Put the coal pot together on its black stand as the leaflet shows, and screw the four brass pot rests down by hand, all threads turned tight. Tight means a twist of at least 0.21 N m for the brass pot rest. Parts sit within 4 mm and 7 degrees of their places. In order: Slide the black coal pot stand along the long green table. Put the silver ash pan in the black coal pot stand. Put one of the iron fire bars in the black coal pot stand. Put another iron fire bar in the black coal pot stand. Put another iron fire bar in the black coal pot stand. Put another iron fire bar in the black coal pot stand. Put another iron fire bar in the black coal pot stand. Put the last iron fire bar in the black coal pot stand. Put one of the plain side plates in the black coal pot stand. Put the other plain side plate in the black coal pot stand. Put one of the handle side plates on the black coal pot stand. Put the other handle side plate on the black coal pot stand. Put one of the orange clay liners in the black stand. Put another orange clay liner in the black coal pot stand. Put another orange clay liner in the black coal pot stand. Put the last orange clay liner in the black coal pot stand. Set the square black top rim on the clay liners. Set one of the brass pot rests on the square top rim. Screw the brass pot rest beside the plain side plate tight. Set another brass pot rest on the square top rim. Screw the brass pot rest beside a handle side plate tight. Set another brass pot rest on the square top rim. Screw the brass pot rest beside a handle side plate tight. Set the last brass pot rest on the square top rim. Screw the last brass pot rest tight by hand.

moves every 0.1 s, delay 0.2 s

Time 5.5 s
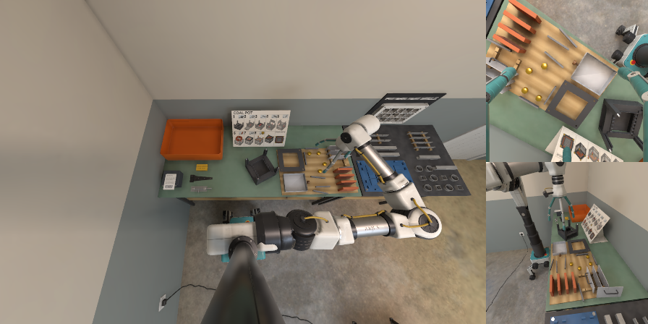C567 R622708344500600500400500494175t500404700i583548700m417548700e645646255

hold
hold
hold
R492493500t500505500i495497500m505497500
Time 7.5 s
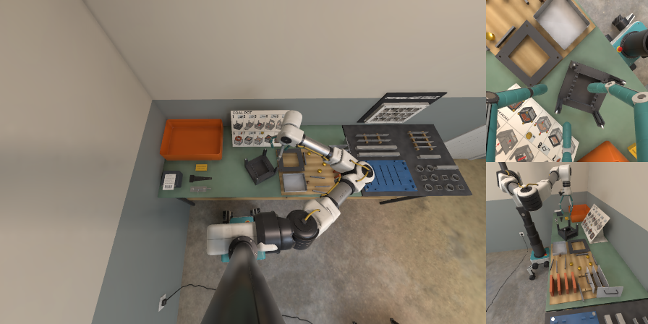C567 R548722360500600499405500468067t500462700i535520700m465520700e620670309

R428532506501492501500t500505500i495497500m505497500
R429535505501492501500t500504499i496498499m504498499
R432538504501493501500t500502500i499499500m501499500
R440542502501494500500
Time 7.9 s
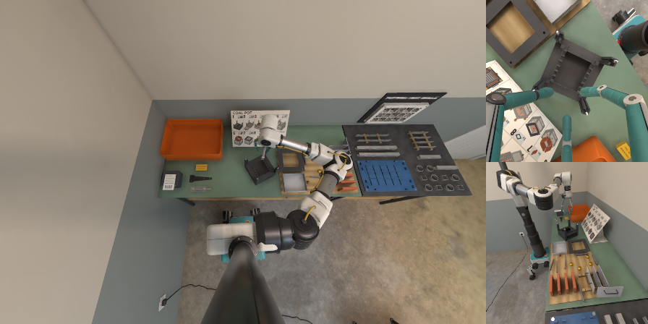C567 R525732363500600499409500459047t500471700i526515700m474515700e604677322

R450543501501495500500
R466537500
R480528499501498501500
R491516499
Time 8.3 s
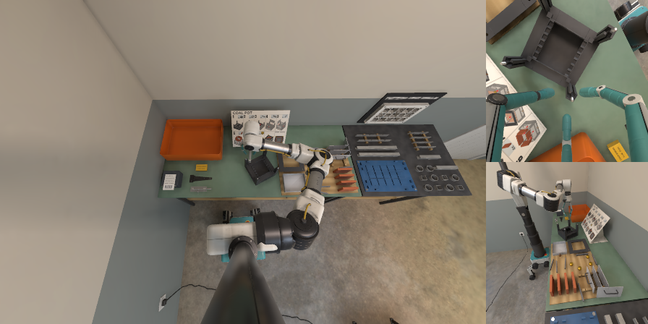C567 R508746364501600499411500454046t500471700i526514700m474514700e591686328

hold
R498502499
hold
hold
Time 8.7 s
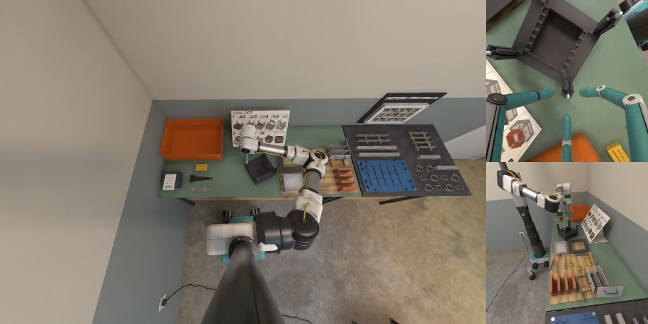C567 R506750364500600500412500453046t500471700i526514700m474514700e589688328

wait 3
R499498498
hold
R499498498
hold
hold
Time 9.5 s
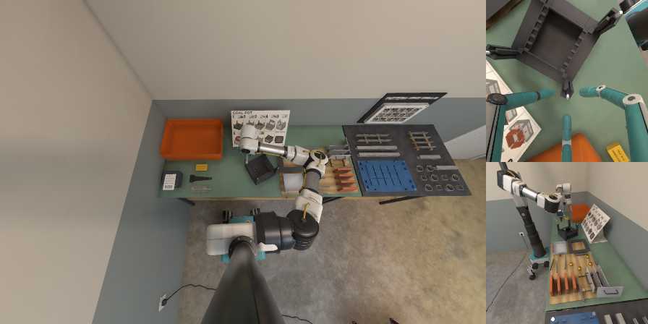C567 R506750364500600500412500453046t500471700i526514700m474514700e589688328

R499506499
R499514499
R499526499
R499535499
R499538499
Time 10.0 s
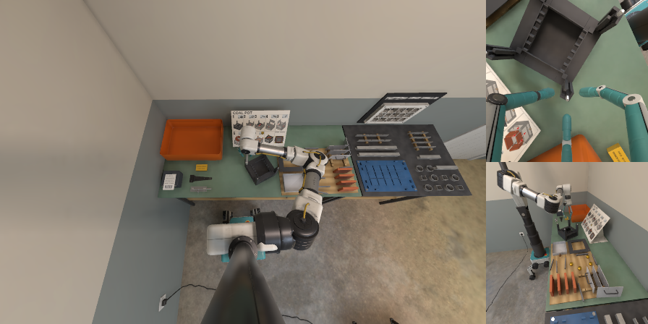C567 R506754364500600500412500453046t500471700i526514700m474514700e589690327

R500536499t500504500i497499500m503499500
R500530499t500506500i495497500m505497500
R499523499t500506500i495497500m505497500
R499514499t500502499i498499499m502499499
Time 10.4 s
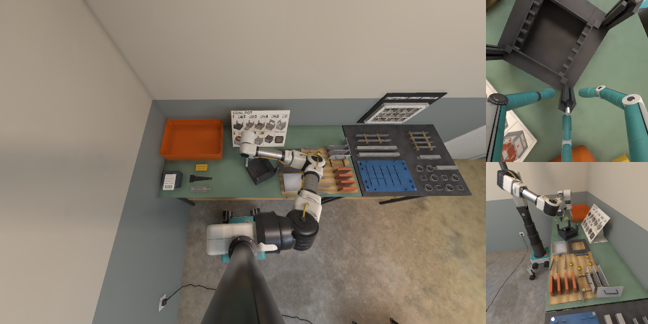C567 R506766364500600499412500453039t500475700i523513700m477513700e589695325

Rt500509498i490494497m510494497
Rt500501500i498499500m502499500
R499500499t500505499i493496499m507496499
Rt500515494i480489492m520489492
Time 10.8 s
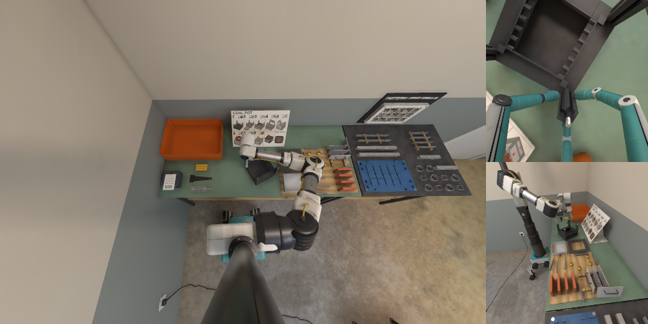C567 R506770364500600500412500453023t500482699i516509698m484509698e588696324

Rt500530488i464480482m536480482
Rt500532486i458477476m543477476
R498498498t500530487
R494498495500497500500t500527488i459485478m542480476
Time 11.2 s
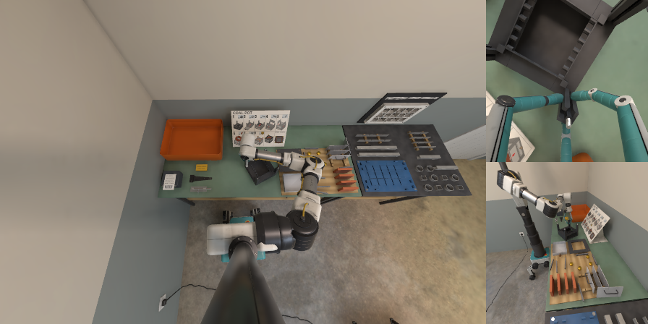C567 R506771364500600500412500453012t500490696i512502697m487505697e588697324

R491498491500495500500
R488498487500493500500i459486478m543481476e497498503
R484498483500491500500
R483498482500490500500
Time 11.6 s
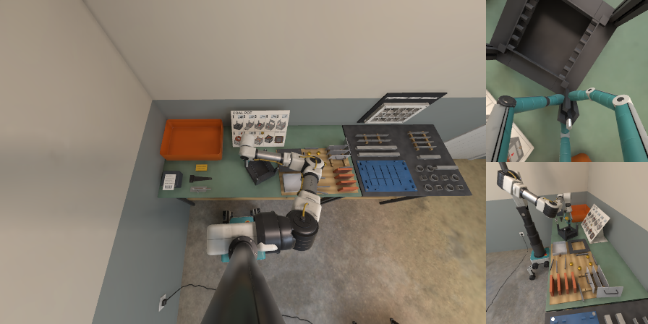C567 R505771362500600500413500450012t500490696i512502696m487504697e587696324

R483498482500490500500i458487479
R483498483500490500500
R483498483500490500500
R483498482500491500500i457488478m544481476
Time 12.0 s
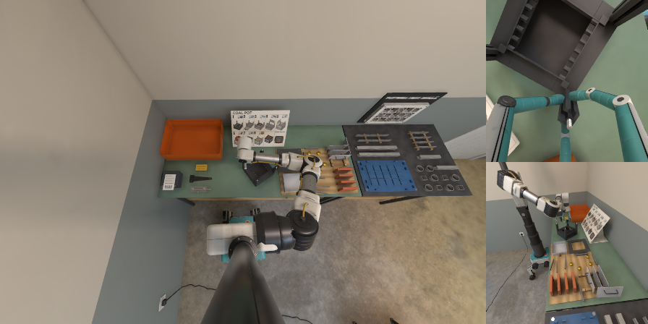C567 R500770358500600500419500441011t500490696i512502697m487504697e585697325

R482498482499491501500
R482498482499491501500
R485498485500492500500
R489498488t500526489i456489478m544481475
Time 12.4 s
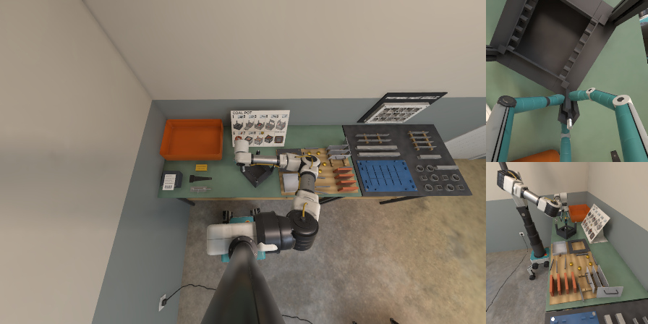C567 R496770354500600500425500434011t500490696i512502697m487504697e583697326

R492498491500497500500
hold
Rt500525489i456490478m545480474
R495498496
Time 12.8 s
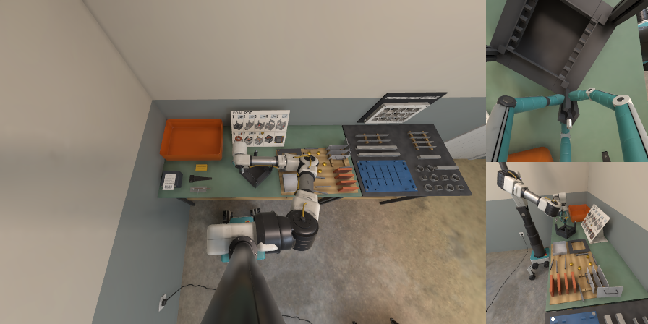C567 R495770352500600500428501431011t500490696i512502697m487504697e582697326

hold
Rt500513495i478493491m524489489
Rt500501500i500500501m500500501
R495497497t500499500i500501500m499500500
Ri500502500m499501500
R497498498t500500499i500503499m499502499
Rt500500499i501503500m499502500
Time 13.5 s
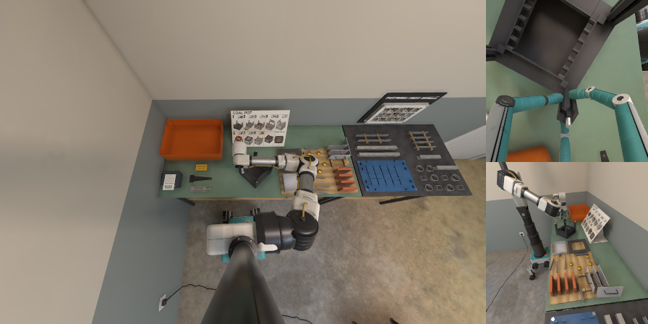C567 R494770351500600500428500430017t500486697i515501697m485504698e582697327

Rt500491501i508509501m492507501
Rt500486502i511512502m491508502
R499495499t500487502i508509501
R499488499t500495502i503504501m497503501
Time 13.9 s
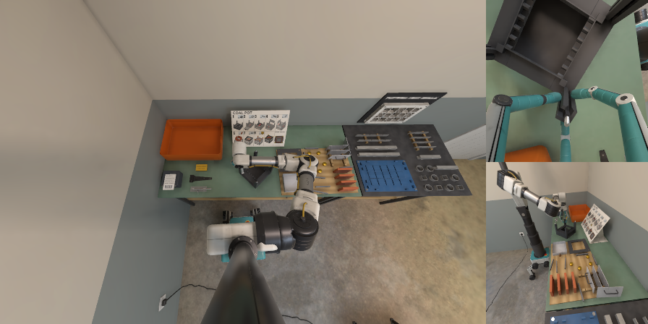C567 R494770351500600500428500430031t500479697i521508698m480509698e582697327

R500479499t500500501
R499469499m499501500
R499462499
R499458499
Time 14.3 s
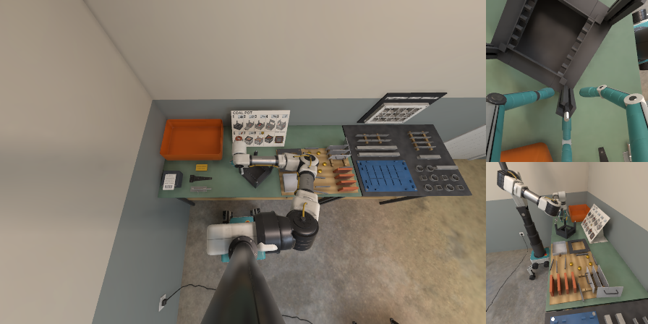C567 R495766351500600500428500430046t500471700i526515699m475514700e583695328

R505461500t500495500i504503500m496503500
R514467502499502500500
R529474506499505501500i503502500
R547481509498508502500
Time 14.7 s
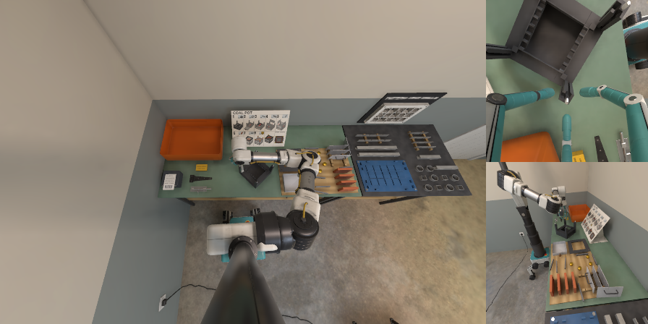C567 R495753351500600500428500430052t500468700i528516699m472516699e585690330

R562487510498511502500
R572492508498512502500
R576495506498513502500
R577498502498513502500
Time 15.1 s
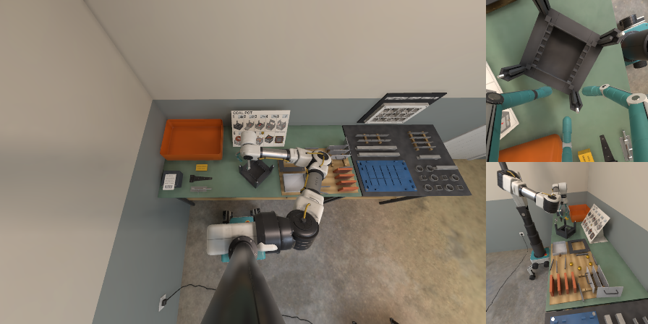C567 R511748354498600499422497437055t500466700i530517699m471517699e601685322

R577501499498514503500
R576503496498514503500
R576505492498514503500e552474443
R576506489498513502500
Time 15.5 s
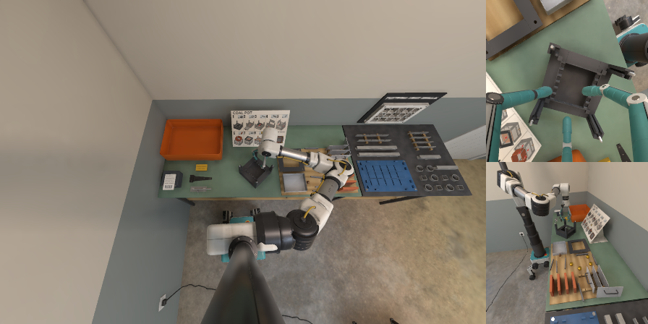C567 R535748355494600497414493450056t500466700i530517699m471517699e619680306

R576507487499513502500
R575508484499513503500
R574510481499514503500
R574512478499514503500
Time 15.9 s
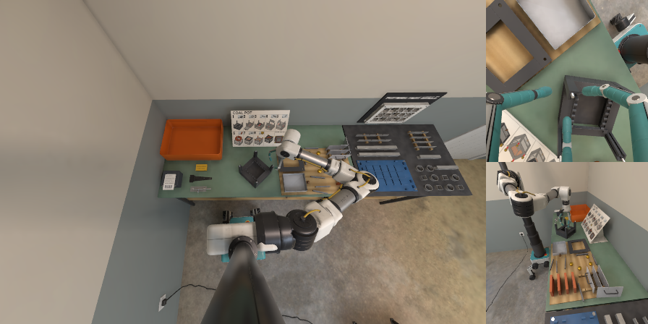C567 R560750352490599496407489464056t500466700i530517699m471517699e633671287

R573514476499513503500
R571516474499513503500
R569519471499512503500
R567522469500512502500
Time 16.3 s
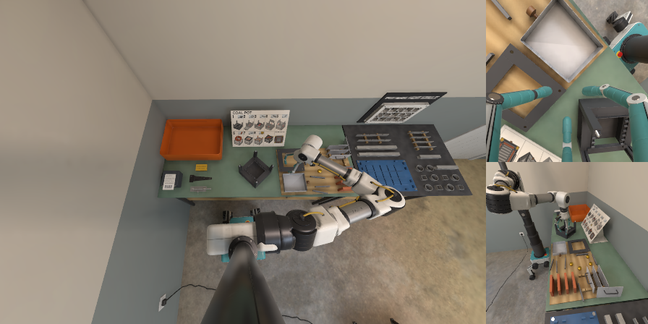C567 R583755345486599497404485478056t500466700i530517699m471517699e640660269

R562526468500511502500
R554530469500510502500
R542531474500508501500
R526528482
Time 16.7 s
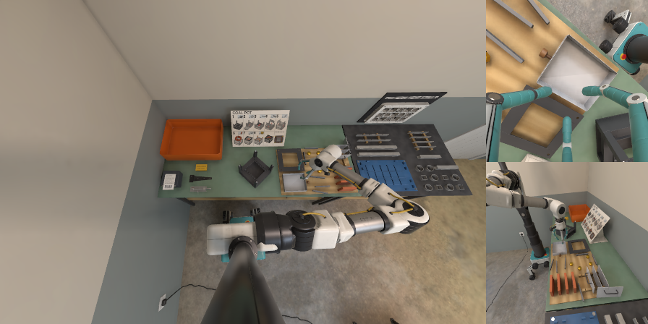C567 R605762336482598498402482491056t500466700i530517699m471517699e642650257

R513520490
hold
hold
hold
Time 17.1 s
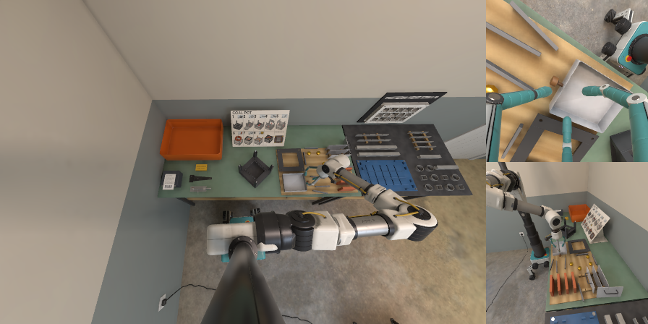C567 R613771331481598499402481497056t500466700i530517699m471517699e642649255

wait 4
R498499499
hold
hold
R499503499
R499509499
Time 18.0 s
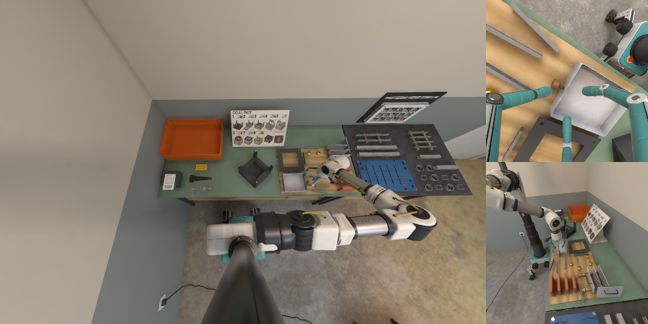C567 R613772331481598499402481497056t500466700i530517699m471517699e642649256

R499519499
R499527500
R499529500
R499526499
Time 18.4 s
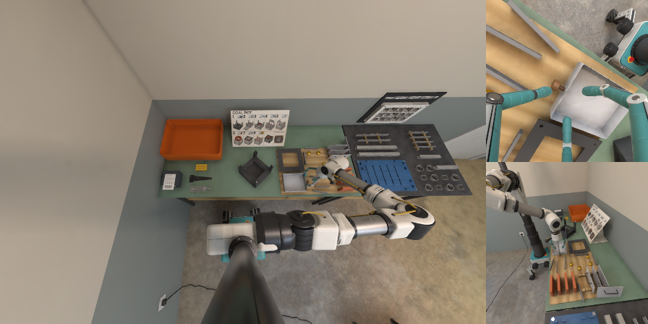C567 R613776331481598499402481497056t500466700i530517699m471517699e642652258

R499521499
R499516499
R499510499
hold
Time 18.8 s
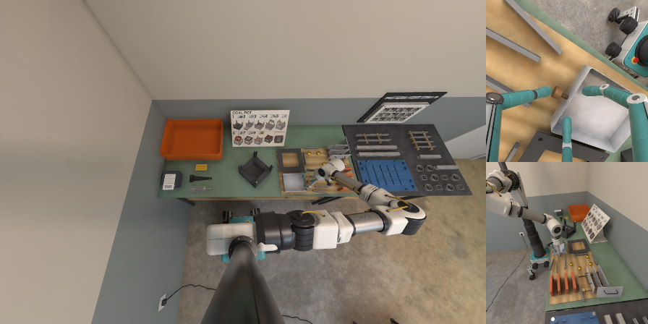C567 R613785331481598499402481497056t500466700i530517699m471517699e642656261

hold
Rt500503500i498499500m502499500
Rt500509500i493496500m507496500
R499499499t500512500i490494500m510494500
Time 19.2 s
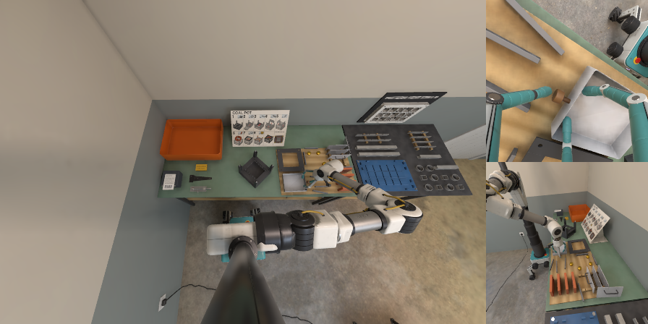C567 R614787331481598499402481497055t500466700i530517699m471517699e641657261

Rt500512500i490494500m510494500
Rt500507498i493495498m507495498
Rt500521492i477485490m523485490
Rt500535485i462476480m539476479
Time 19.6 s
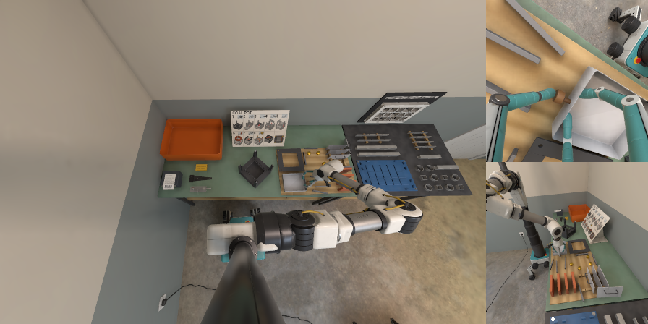C567 R614787331481598499402481497039t500473701i521514700m479514700e641657261

Rt500539484i462474478m539474478
Rt500537485i472475482m529474482
Rm525474483
Rm525474483
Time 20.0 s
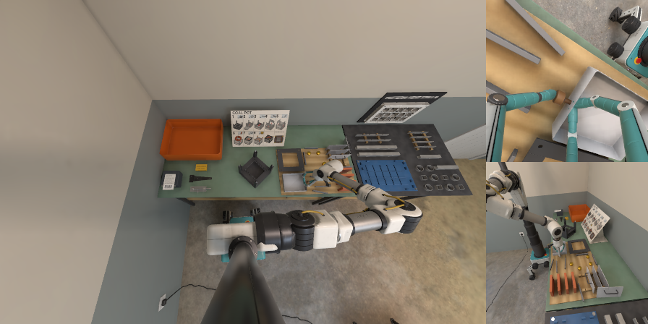C567 R614787331482598499402482497023t500475698i505514695m496514695e641657261

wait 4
R499497498
hold
hold
hold
R498491499
R498483499
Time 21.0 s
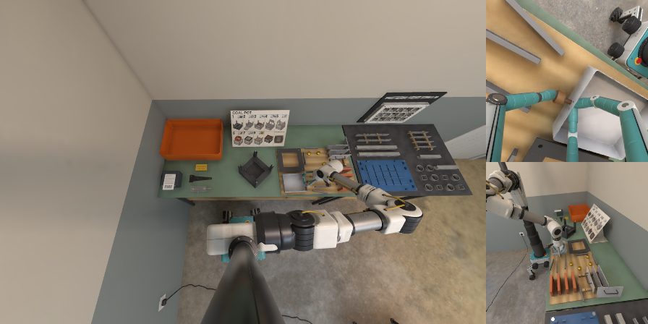C567 R614787331482598499402482497023t500475698i505514695m496514695e641657261

R498471500
R496460500500499501500
R488448504500495501500
R479440508500491501500
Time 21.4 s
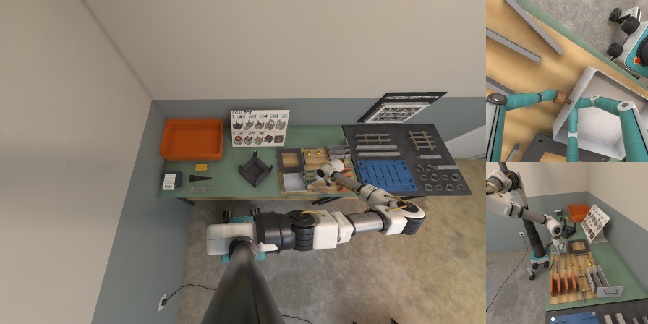C567 R613782331482598499402482497023t500475698i505514695m496514695e642653258

R467440514500485500500
R459444518500481500500
R452451521500477499500
R448457524500475499500
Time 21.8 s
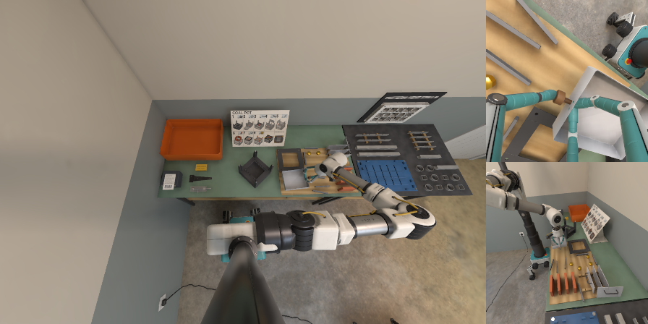C567 R607764334483598498403483486023t500475698i505514695m496514695e642650257

R444463525500474499500
R442468525500473499500e490529545
R441471526501472499500e486527550
R440474527501472498500
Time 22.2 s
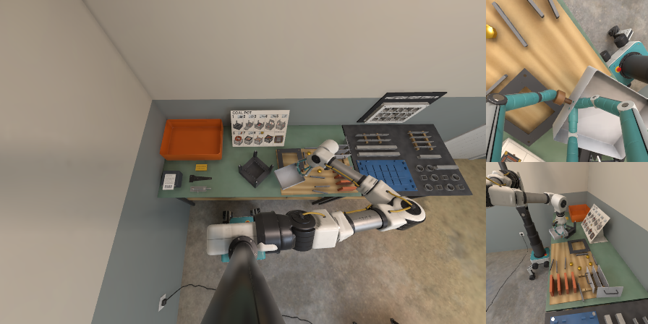C567 R590751342486599494410485460023t500475698i505514695m496514695e640659268

R439477527501472498500
R438479526501471499500
R438481526501471499500
R438483526502471499500
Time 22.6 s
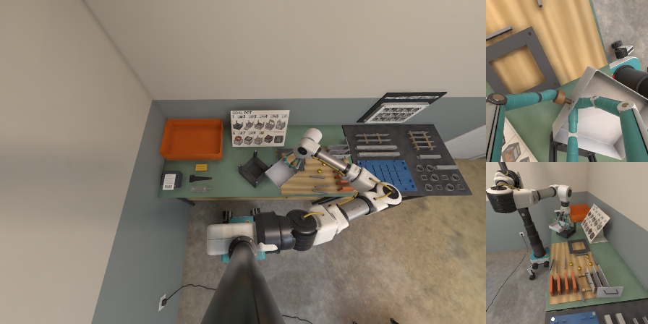C567 R571743350491599491427487433023t500475698i505514695m496514695e633668287

R438485526502471499500
R438487527502471499500
R438488526502471500500
R438490526502471500500e452505549
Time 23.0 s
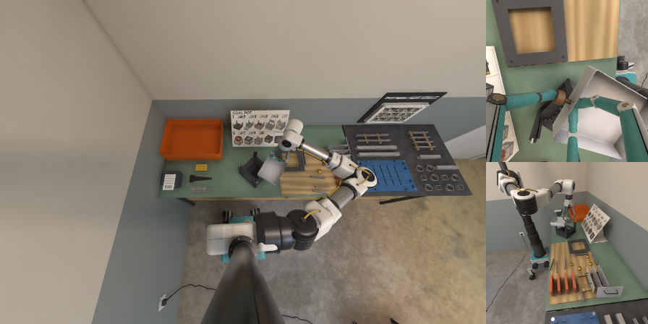C567 R552739359496600491452490413023t500475697i505514695m496514695e620675306

R438491526502471500500
R437492526502470500500
R437494526502470500500
R437495526502471500500
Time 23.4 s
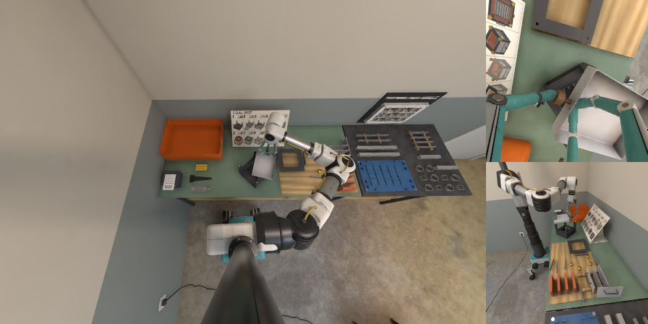C567 R533736369499600493483492402023t500475697i505514695m496514695e604677322

R438497526503471500500
R438499526503471501500
R438501526503470501500
R439502526502470501500
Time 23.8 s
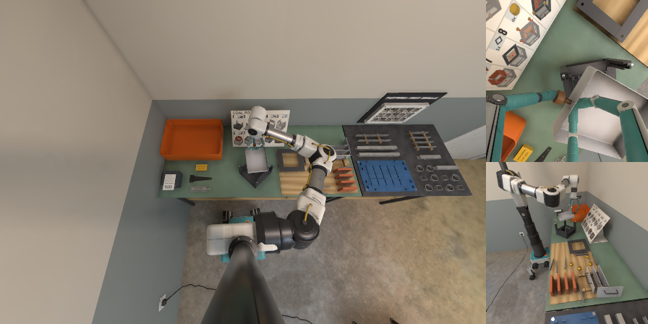C567 R513735378501600495517495402023t500475697i505514695m496514695e586677333

R439505526502471501500
R439508526502471501500
R440513525503472501500
R444518523503473501500
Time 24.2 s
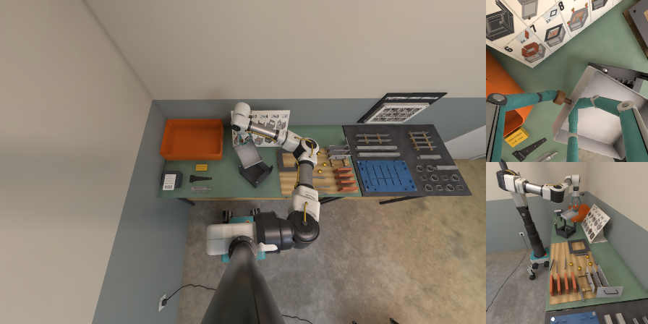C567 R494737387501600498548498412023t500475697i505514695m496514695e567675340

R455525518502478501500
R468531513502484501500
R482539507
R492545503
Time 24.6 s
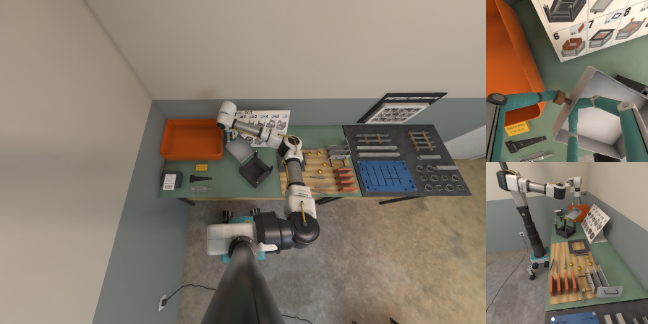C567 R478744395500600500571500430023t500475697i505514695m496514695e552677342

R498549500
R499550499
R499551498e489520493
R499548498
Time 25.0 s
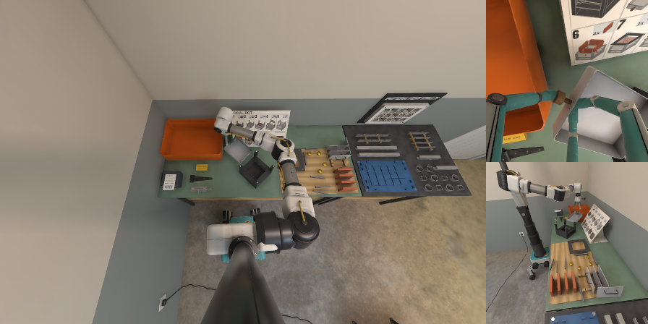C567 R475759397499600501575501434023t500475697i505514695m496514695e548684340

R500539498
R499528498
R499516498
hold
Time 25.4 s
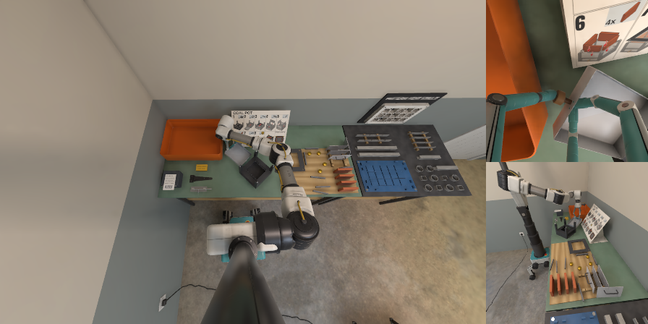C567 R475775396499600501575501433023t500475697i505514695m496514695e546689337

hold
hold
hold
hold
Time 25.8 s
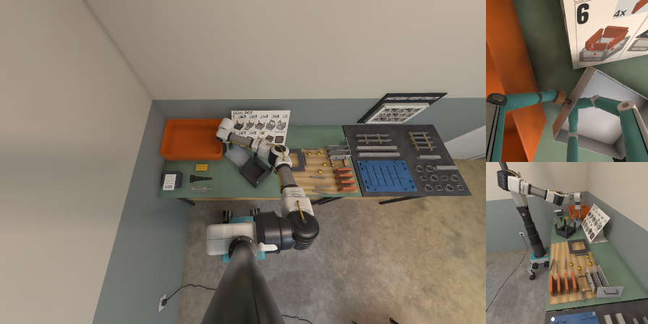C567 R474778396499600501575502434023t500475697i505514695m496514695e545690337

R500497499499500499500
R500498498
R501498497499500498500
R503499495
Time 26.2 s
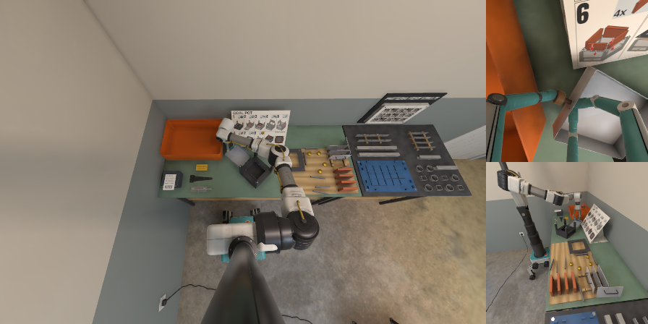C567 R475778396499600501575502433023t500475697i505514695m496514695e545690337

R504499494
R505499494
R505499494
R504499494
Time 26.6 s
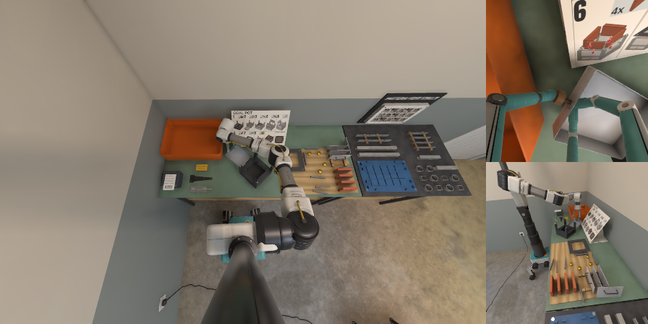C567 R476778395500600501575501433023t500475697i505514695m496514695e547691337

R502499494
R500498494
R498498494
R497498494
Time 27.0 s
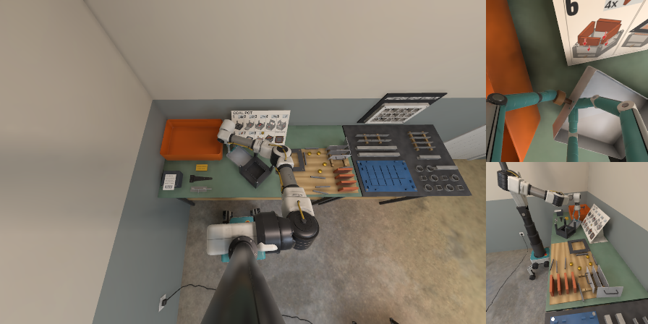C567 R477779394500600501575501434023t500475697i505514695m496514695e549691337

R498498494
R500498495
R503498495
R505498495
